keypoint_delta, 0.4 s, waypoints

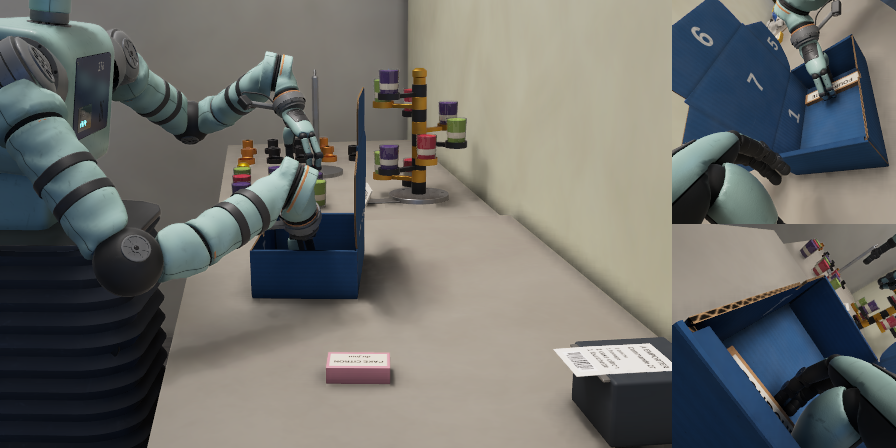R -55 447 1400, 14 99 -1, 5 0 100, 38, tips 13 14 105, 18 64 105, 3 64 105. L -73 313 1682, 0 100 0, -60 0 80, 55, tips 12 -5 105, 17 -73 105, 4 -73 105. Base. Camera 464, 0 25 97, 100 2 0

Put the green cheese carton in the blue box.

R500498500500500496500500504t500498500i500502500m500502500 L500500499498500505503500497t500500500i500500500m500501500 B500500500
